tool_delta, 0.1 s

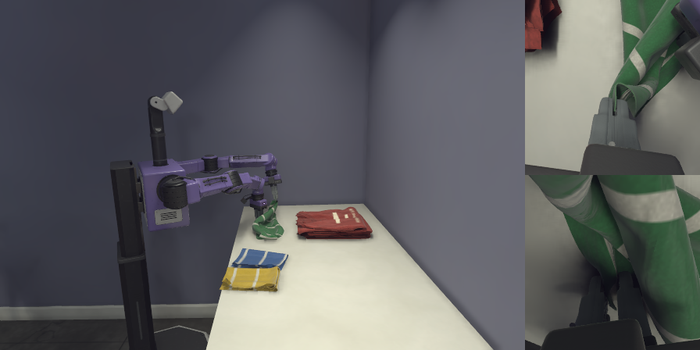R -38 642 1814, 3 100 3, 65 0 -76, 14. L 57 534 1886, 14 96 -26, -97 19 16, 2. Base. Camera 1456, -1 21 98, 100 3 0

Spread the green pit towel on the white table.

R500506502500500500494 L500499500500500500499 B500500500
